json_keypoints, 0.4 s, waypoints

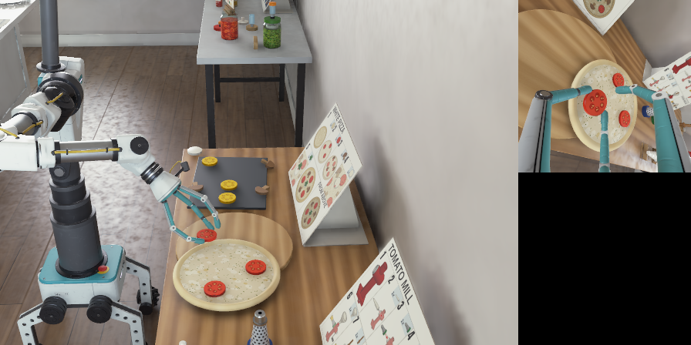R 531 -540 100, 68 -28 -67, -2 -93 37, 55, tips 0 -35 199, 27 16 199, -31 18 199. Base. Camera 607 -1894 1066, 4 86 -50, 100 -4 0
{"arm": {"points": [448.8, -506.4, 180.9, 531.8, -505.6, 86.5, 530.0, -575.3, 114.2], "thumb": [0.0, -35.3, 199.3], "index": [27.0, 15.5, 198.7], "middle": [-30.7, 17.6, 199.3]}, "base": [0.0, 0.0, 0.000]}

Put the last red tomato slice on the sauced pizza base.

{"arm": {"points": [455.6, -528.6, 133.9, 537.8, -541.8, 42.2, 531.6, -597.9, 64.9], "thumb": [0.0, -33.6, 198.7], "index": [27.6, 16.3, 198.7], "middle": [-28.4, 15.9, 199.2]}, "base": [0.1, 0.2, 0.000]}
